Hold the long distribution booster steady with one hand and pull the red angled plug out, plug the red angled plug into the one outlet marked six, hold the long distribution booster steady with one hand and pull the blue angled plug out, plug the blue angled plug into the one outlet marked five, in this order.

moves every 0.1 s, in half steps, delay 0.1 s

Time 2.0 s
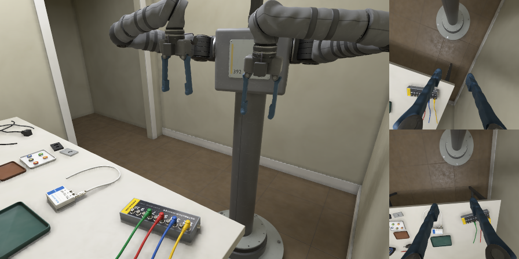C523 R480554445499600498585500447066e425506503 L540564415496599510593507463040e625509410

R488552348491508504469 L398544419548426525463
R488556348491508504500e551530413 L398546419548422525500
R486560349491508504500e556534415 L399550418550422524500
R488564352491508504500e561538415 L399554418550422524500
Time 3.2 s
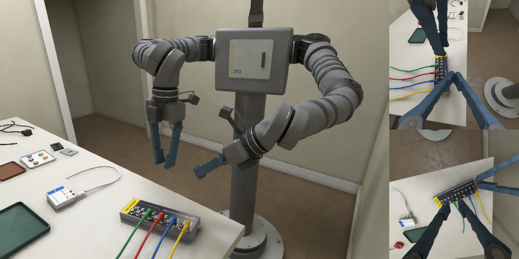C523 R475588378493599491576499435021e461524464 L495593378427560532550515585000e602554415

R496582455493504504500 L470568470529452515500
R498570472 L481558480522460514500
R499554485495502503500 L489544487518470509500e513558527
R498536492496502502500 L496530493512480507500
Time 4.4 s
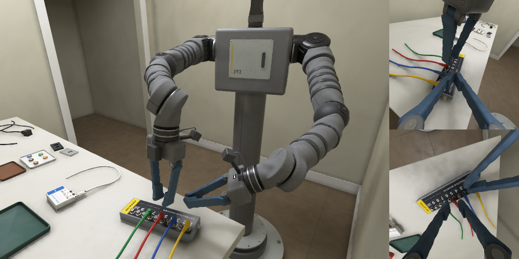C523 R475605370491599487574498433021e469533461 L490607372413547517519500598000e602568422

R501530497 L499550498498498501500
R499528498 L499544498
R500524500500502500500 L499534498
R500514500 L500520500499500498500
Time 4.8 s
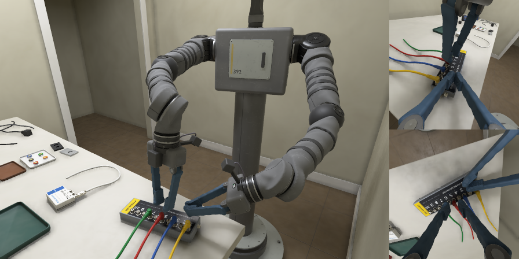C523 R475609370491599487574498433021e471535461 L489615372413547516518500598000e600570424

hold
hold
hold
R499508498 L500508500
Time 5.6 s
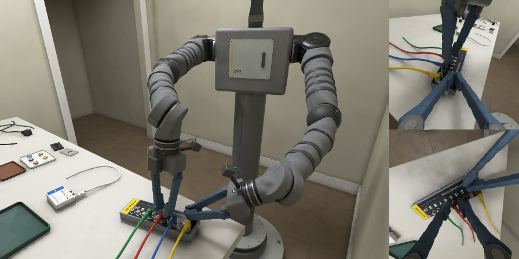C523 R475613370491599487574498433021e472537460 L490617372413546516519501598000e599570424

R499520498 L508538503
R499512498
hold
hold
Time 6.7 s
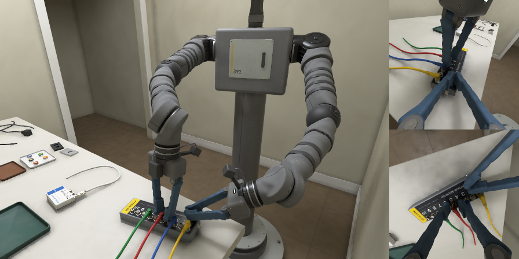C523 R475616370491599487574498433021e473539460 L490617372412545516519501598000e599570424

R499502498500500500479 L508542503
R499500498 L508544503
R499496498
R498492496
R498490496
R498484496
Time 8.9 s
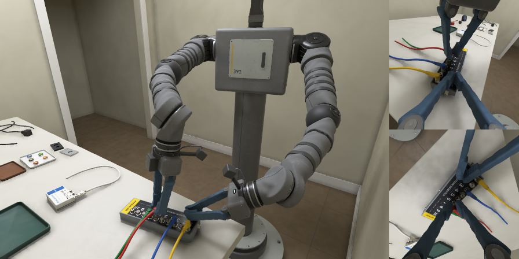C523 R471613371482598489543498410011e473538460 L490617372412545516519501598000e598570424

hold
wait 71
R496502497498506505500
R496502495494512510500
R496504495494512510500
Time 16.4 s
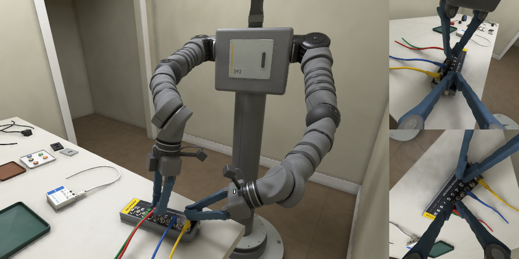C523 R470613371479597488541498409011e473538460 L490617372412545516519501598000e598570424

hold
R497508499
R499510498
R500514500
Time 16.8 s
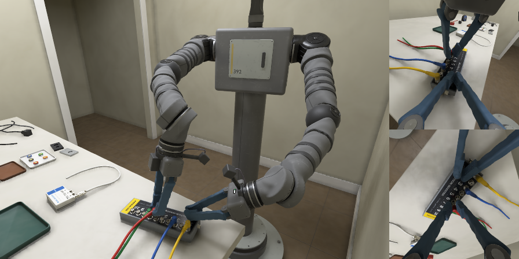C523 R470613371476596487538497407011e472538460 L490617372412545516519501598000e598570424

R500514500
R500512500
hold
R500510500502500499500
hold
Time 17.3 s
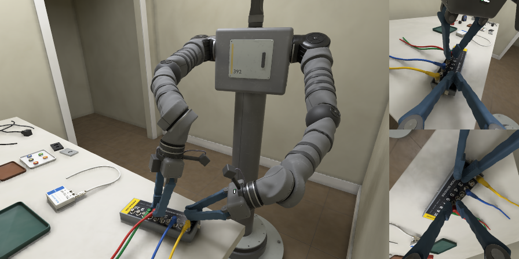C523 R470614371476596487538497407011e472539460 L490617372412545516519501598000e598570424

R500510500
hold
R500514500
R499522503
R499528503
R500534504
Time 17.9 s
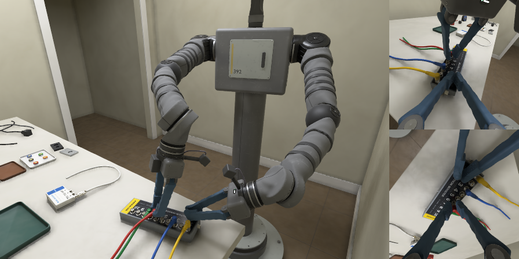C523 R470614371475596487538497407011e473539460 L490617372412545516519501598000e598570424

R498536505
hold
R496520502
R495506498
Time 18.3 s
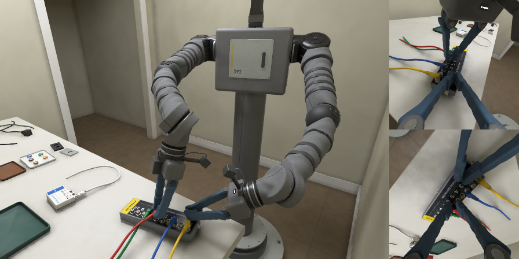C523 R471616371475596486538496408011e472540461 L490617372412545516519501598000e598570424

R496500497
hold
hold
hold
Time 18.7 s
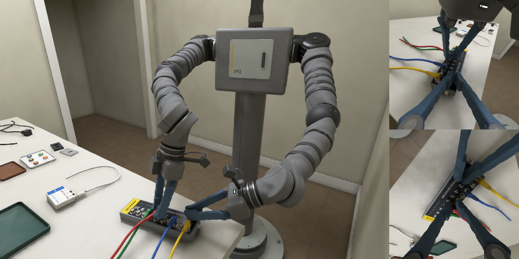C523 R471616371476596487538497408011e473539460 L490617372412545516519501598000e598570424

R494500496500500500510
hold
hold
hold
R497500499
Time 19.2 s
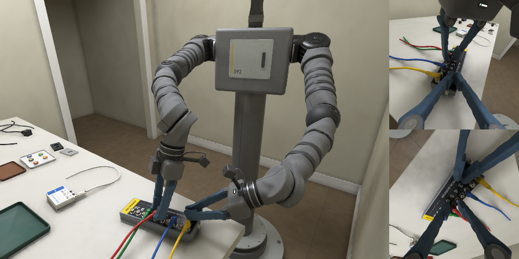C523 R470615371476596487538497408020e473539460 L490617372412545516519501598000e598570424

R497490499
R497480499
R503474496502492499500
R510474493503484496500
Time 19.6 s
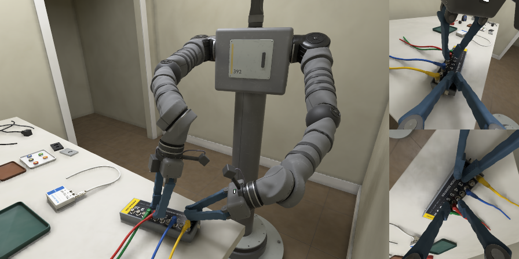C523 R470613371476596487539497408021e472538460 L490617372412545516519501598000e598570424

R523480489505474496500
R533486486505468493500
R541492484507464492500
R541496484507462492500
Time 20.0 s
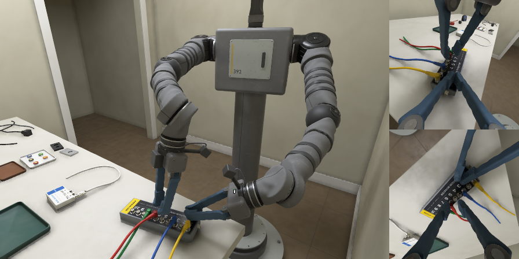C523 R475610369482597486553498415021e473536459 L490617372412545516519501598000e598570424

R543502483507462492500
R543508483507464492500
R533512486505468493500
R524516490504474494500
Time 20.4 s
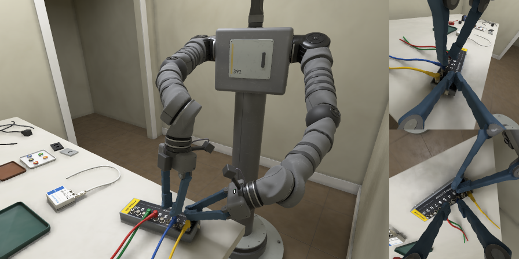C523 R482610367488599487569499427021e480536457 L490617372412545516519501598000e598570424

R513516494
R505518496
R503520496
R499524498
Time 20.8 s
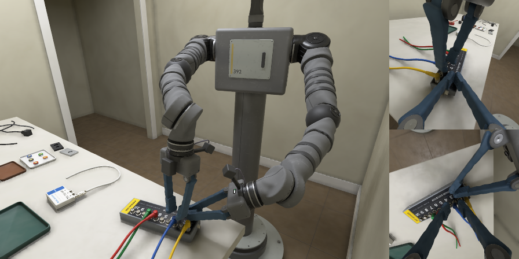C523 R483613366491599487574498432021e482537457 L490617372412545516519501598000e598570424

R501522497
R499518498
hold
hold
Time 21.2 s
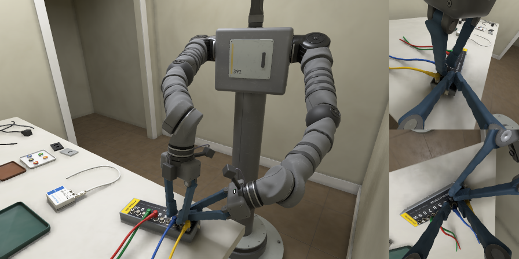C523 R483615366491599487574498432021e484538457 L490617372412545516519501598000e598570424

hold
hold
R499502498500500500479
hold
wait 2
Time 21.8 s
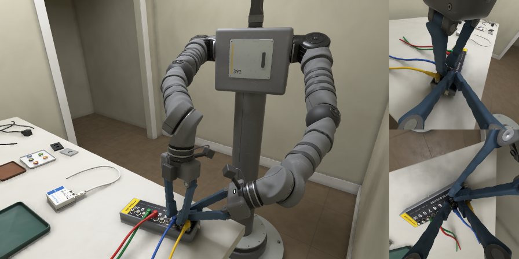C523 R483616366491599487574498432021e483539457 L490617372412545516519501598000e598570424

hold
hold
R498500496
R498496496
R497492495
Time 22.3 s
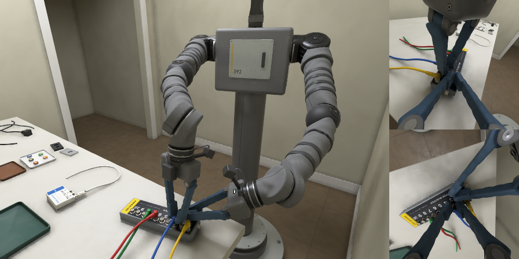C523 R483616366491599487574498432011e484539457 L490617372412545516519501598000e598570424

R497486495
R497480495
R497474495
R494474496499506503500
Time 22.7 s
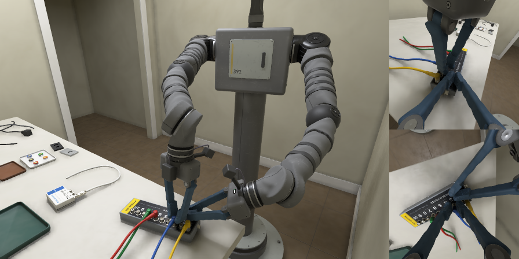C523 R483615366491599488574498432011e484537457 L490617372412545516519501598000e598570424

R485482501497518504500
R478498509499530503500
R472500511497536504500
R470504511498538505500
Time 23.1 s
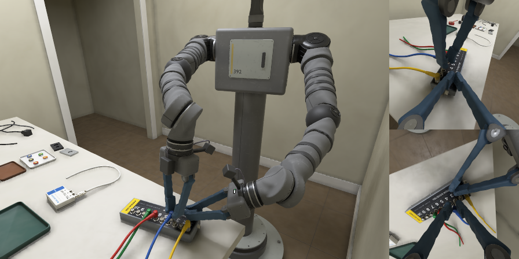C523 R481611367488598487566498425011e480536457 L490617372412545516519501598000e598570424

R470508511496538506500
R473510509498536505500
R479512508497530504500
R487512504499520503500
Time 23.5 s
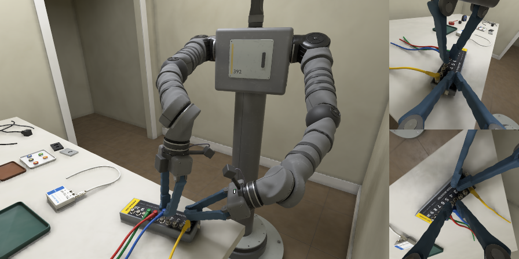C523 R476612369483598489549498413011e478536458 L490617372412545516519501598000e598570424

hold
hold
R499502498500502500500
R499502498
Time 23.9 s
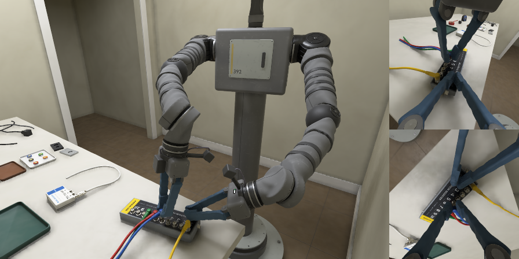C523 R475613369481598489543499410011e478537458 L490617372412545516519501598000e598570424

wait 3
R499504498
R497506499
R497508499
R499510498
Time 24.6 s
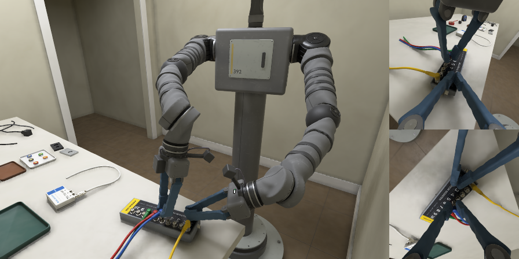C523 R475613369481598489543498410011e478537458 L490617372412545516519501598000e598570424

R500512500
R500514500
hold
hold
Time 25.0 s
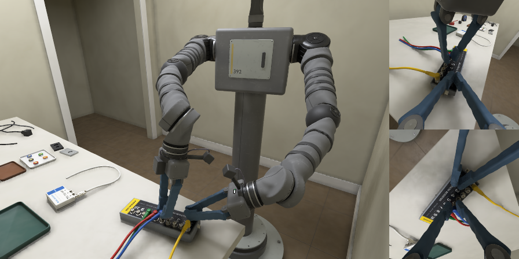C523 R475614369481598489543498410011e478538458 L490617372412545516519501598000e598570424

R500510500
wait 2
R500518500
R499524503
R500532504
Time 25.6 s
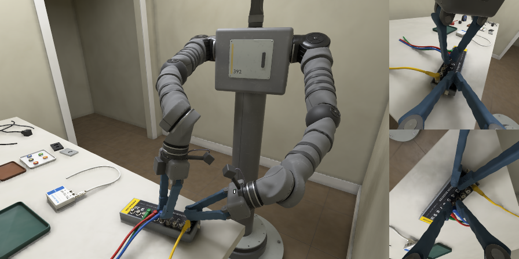C523 R475615369481597489543498410011e478538458 L490617372412545516519501598000e598570424

R501536506e498526505
hold
R500524504 L508542503
R498514501 L505524502501500497500
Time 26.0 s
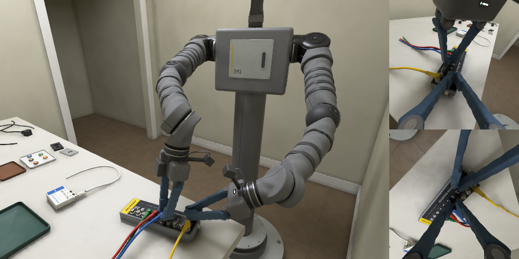C523 R475616369480597488543498410011e478540459 L490617372412545516519501598000e598570424

R497502499 L500506500500500500500
R497500499 L500500500
hold
hold
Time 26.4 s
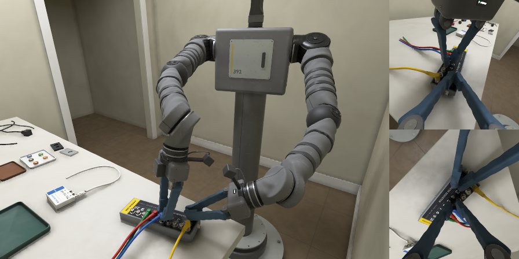C523 R475616369481598489543498410011e478539458 L490617372412545516519501598000e599570424

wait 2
R497500499500500500515 L500490500500500500530
R497498499 L500478500
R497486499 L502458499
R499470498 L507442501
